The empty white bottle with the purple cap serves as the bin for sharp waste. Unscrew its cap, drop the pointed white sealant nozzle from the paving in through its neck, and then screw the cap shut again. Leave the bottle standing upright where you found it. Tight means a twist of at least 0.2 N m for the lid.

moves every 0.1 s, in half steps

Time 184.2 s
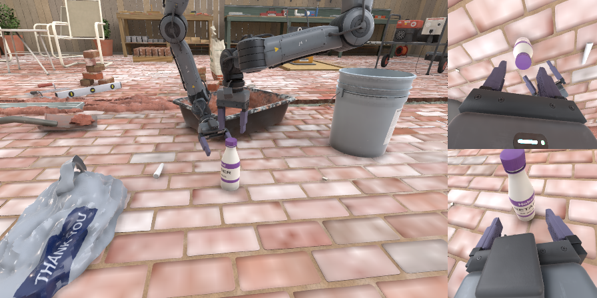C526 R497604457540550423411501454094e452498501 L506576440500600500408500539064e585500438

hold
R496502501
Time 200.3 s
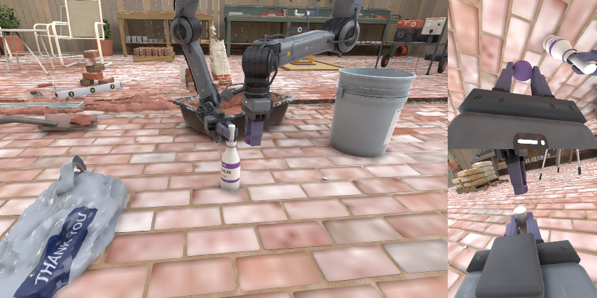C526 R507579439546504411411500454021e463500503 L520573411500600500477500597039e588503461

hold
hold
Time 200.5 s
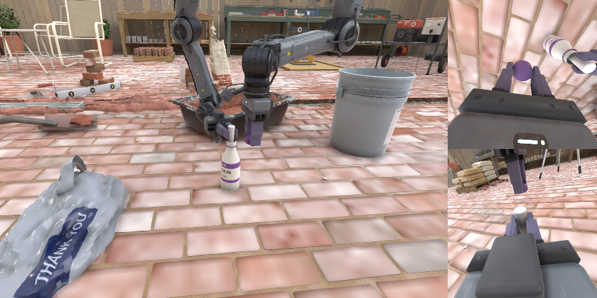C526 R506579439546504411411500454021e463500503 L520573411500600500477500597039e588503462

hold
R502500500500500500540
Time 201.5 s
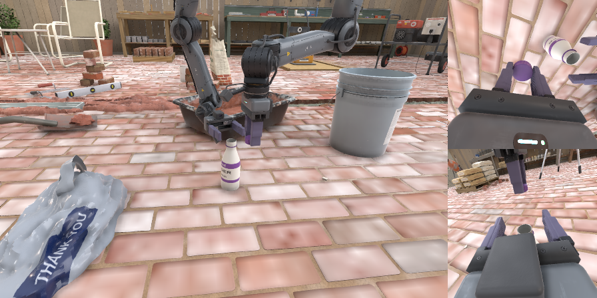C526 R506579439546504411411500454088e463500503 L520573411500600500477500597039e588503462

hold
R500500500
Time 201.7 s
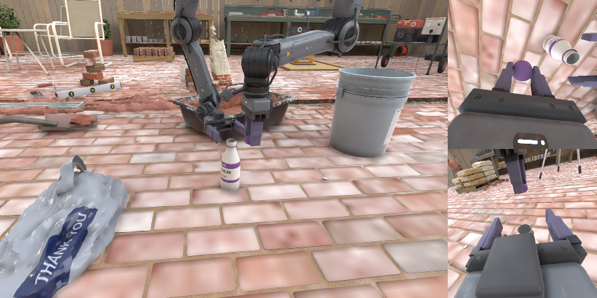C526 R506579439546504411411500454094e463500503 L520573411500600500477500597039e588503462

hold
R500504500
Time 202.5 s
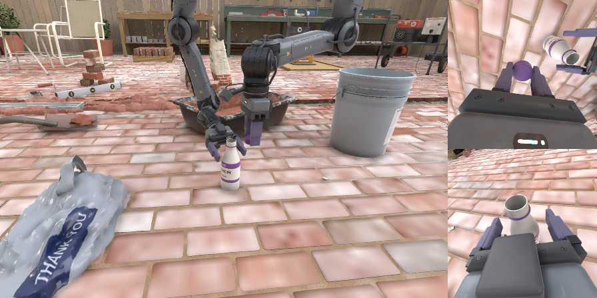C526 R506601438542537417411500455094e461501499 L519573411500600500477500597039e588503461

R507578492526500515500
R508560490517500511500
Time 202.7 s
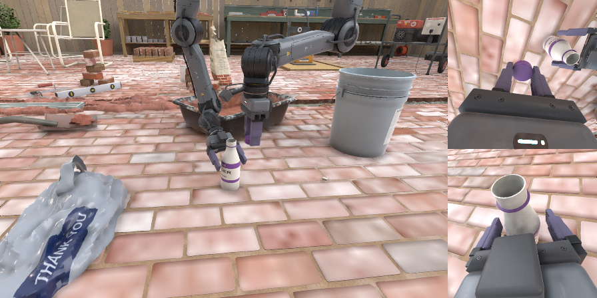C526 R507609436540546421411500455094e465502496 L519573411500600500477500597039e588503461

R506542490511500506500
R503526495
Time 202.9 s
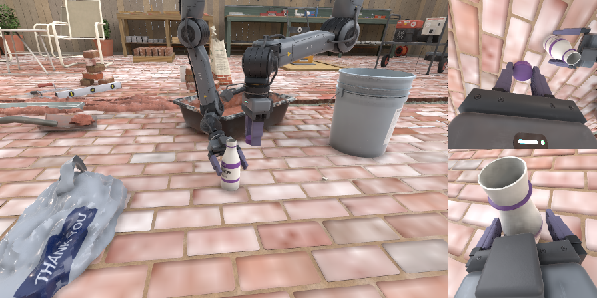C526 R508613435540549422411500455094e471502493 L520573411500600500477500597039e588503461

R500512498
hold
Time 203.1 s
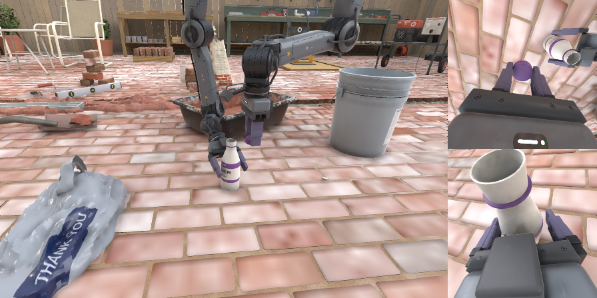C526 R508614435539549422411500455094e474503492 L520573411500600500477500597039e588503462

hold
hold
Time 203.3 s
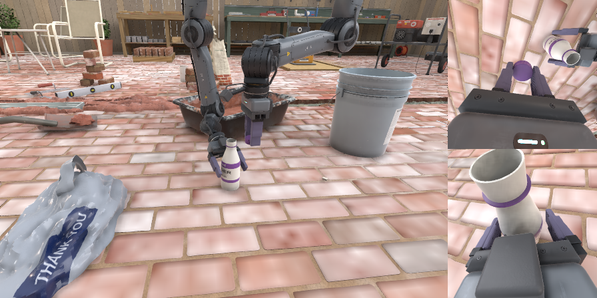C526 R508614436539549422411500455094e474503492 L519573411500600500477500597039e588503462

R500500500
hold
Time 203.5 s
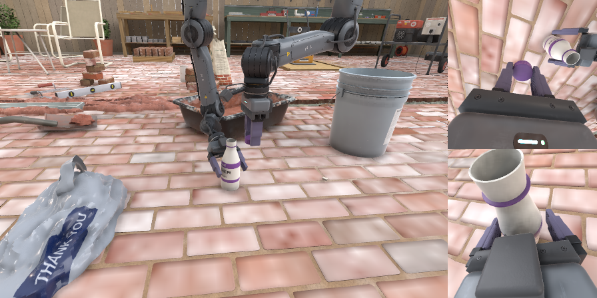C526 R508614436539549422411500455094e474503492 L519573411500600500477500597039e588503462

hold
R500500500502500500460 L498500502
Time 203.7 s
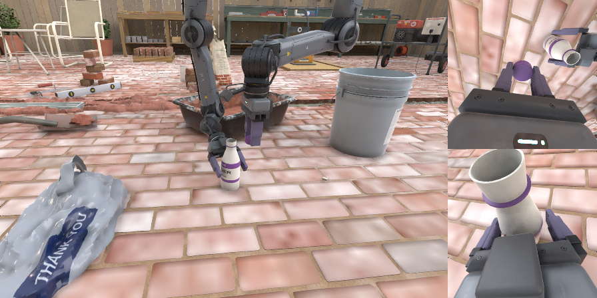C526 R508614435539549422411500455094e474503492 L520573411500600500477500597039e588503462

L493502514499500504500
L485504532498500509500
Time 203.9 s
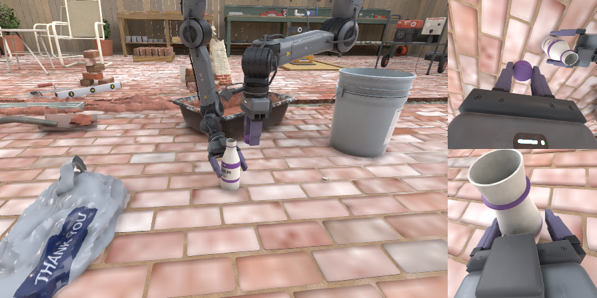C526 R508614435539550423411500455085e473503492 L518573413498600500477500597039e588502463

L474508557495500513500
L466510577494500518500
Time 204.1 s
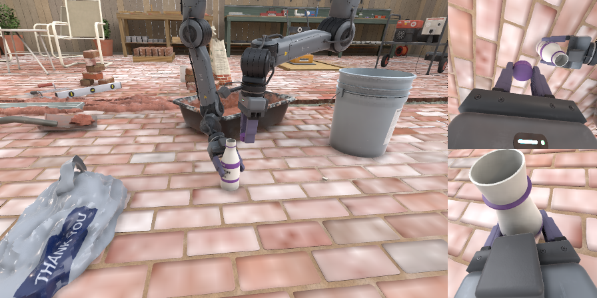C526 R508614435539550423411500455070e473503492 L515574420492600498477500597039e589502469

L464512586495500515500
L465514582498500511500e502488555
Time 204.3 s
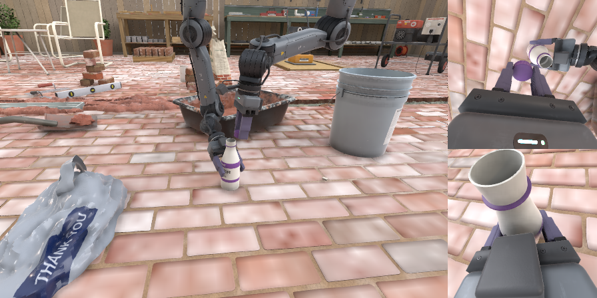C526 R508614436539550423411500455070e473503492 L511576430487599496478500597039e589501477

L470514568498500509500e500490539
L477514554e497490531
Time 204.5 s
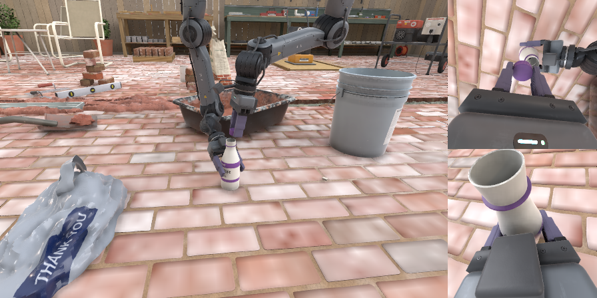C526 R508614436540550423411500455070e473503492 L508578437484599496477501597039e589499481

L485516534500500502500e492494520
L491518516500500502500e494496511
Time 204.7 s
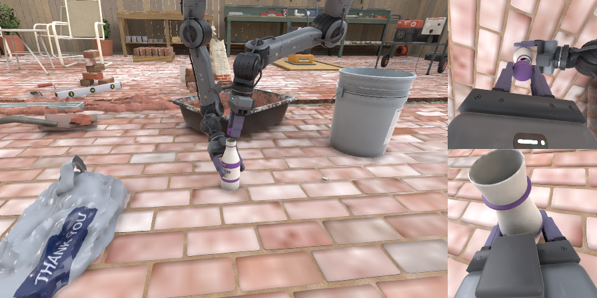C526 R508614436539550423411500455070e473503492 L507579440483599496477501597039e588499484

L497516507
L500512502
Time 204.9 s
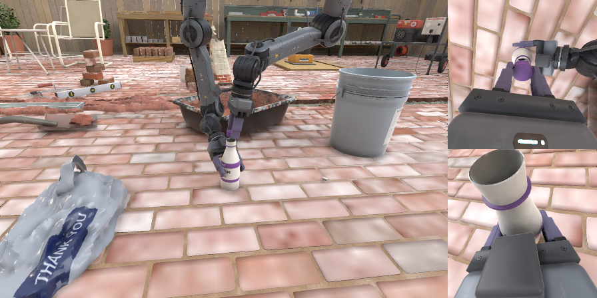C526 R508614436539550423411500455070e473503492 L506581441483598496477500597039e587498485

L502508498
hold
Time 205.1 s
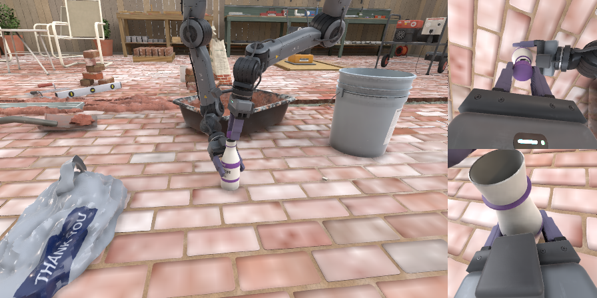C526 R508614436539550423411500455070e473503492 L507582440483598496477500597039e587498485

L500502500
hold
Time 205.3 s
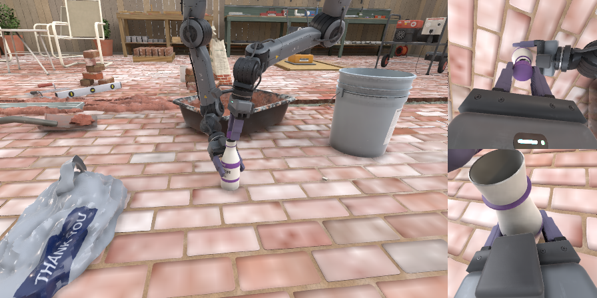C526 R508614436539550423411500455070e473503492 L506582440483598496477500597039e587498485

hold
hold
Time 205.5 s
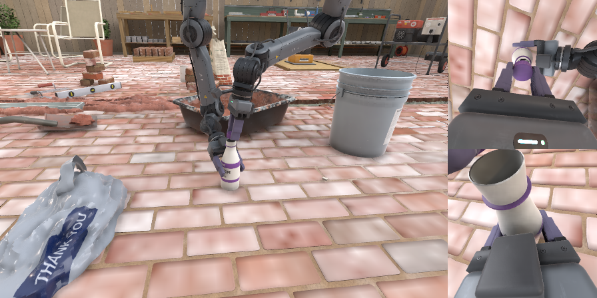C526 R508614436539550423411500455070e473503492 L506582440483598496477500597039e587498485

L500502500
L498506502
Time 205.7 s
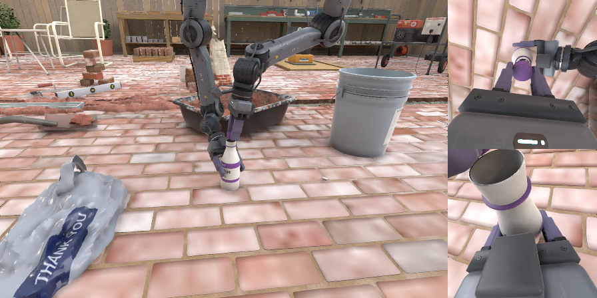C526 R508614436539550423411500455070e473503492 L506582440483598496477500597039e587498485

L497508503
L496510501
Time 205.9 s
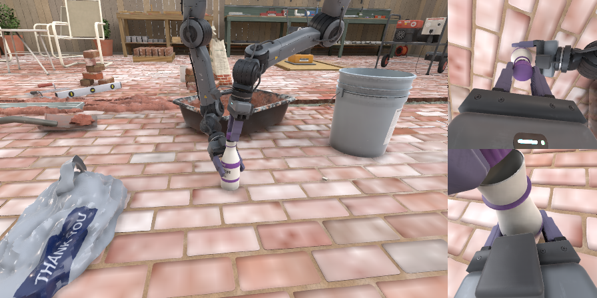C526 R508614436539550423411500455070e473503492 L506583441483598496477500597039e586498485

L498510500
L498506498
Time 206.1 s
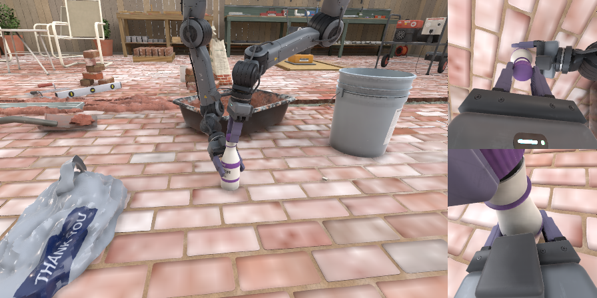C526 R508614436539550423411500455070e473503492 L506585441483598496478500597039e586498485

L496504499502498498500
L496504499503500493500
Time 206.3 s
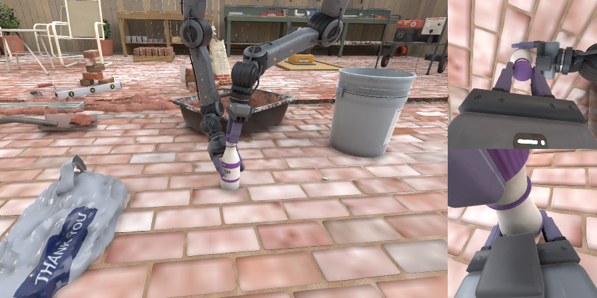C526 R508614436539550423411500455070e473503492 L505585441485599496477500597039e585498484

L496504499504500489500
L496504499505500485500e484510454
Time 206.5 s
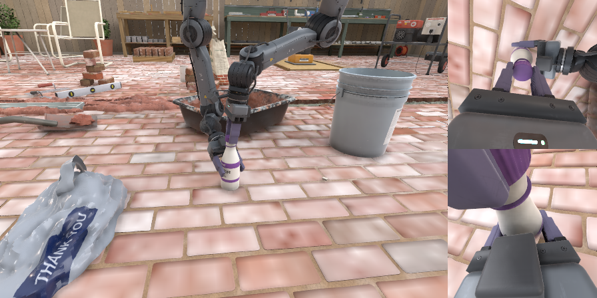C526 R508614436540550423411501455070e473503492 L505585441490599498477500597039e583499482

L498506500504500483500
L502510498503500485500e489506461
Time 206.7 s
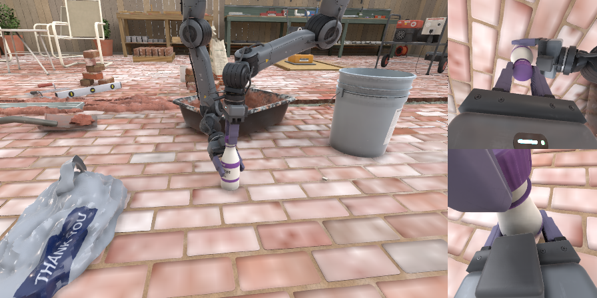C526 R508614436540550423411501455070e473503492 L505586440496600499477500597039e581500476

L502510500502502489500e492504471
R502500500498500502500 L502508502501514494500e500504482
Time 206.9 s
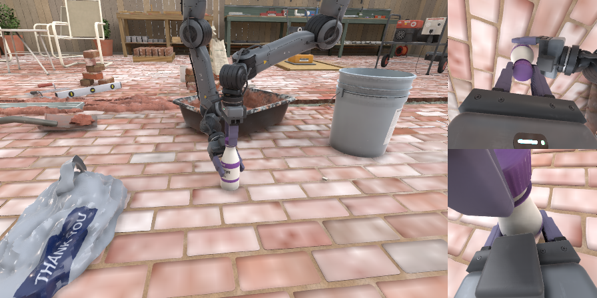C526 R507614435539550423411500455070e473503492 L505587440500600500479500598039e580500473

L500504502500532500500e511504485
L502504500500560500500
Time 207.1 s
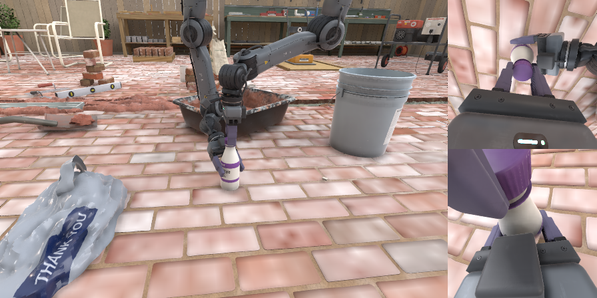C526 R507614435539550423411500455070e474503492 L505587441500600500494500600039e581501471

L502504500500584500500
L500504500500594500500
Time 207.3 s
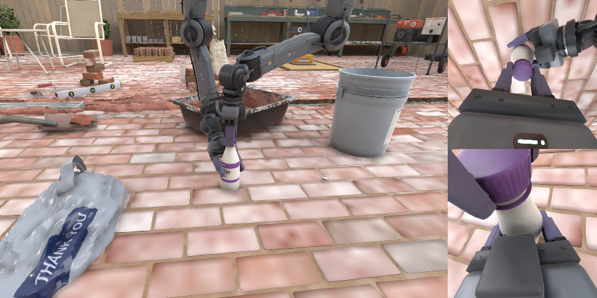C526 R508614435539550423411500455070e474502492 L505587440500600500528500596039e584501468

L500504500500598500500
L500504500500600500500
